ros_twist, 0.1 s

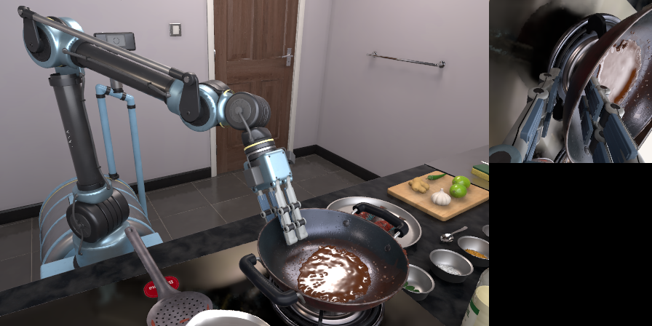R 802 302 178, 56 6 -83, 82 11 56, 32. Camera 1246 -51 582, -79 45 -42, 49 87 2

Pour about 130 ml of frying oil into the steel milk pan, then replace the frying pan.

twist: {linear: {x: -0.002, y: -0.004, z: -0.002}, angular: {x: 0.00, y: 0.00, z: 0.00}}
gripper: {position: 0.036}
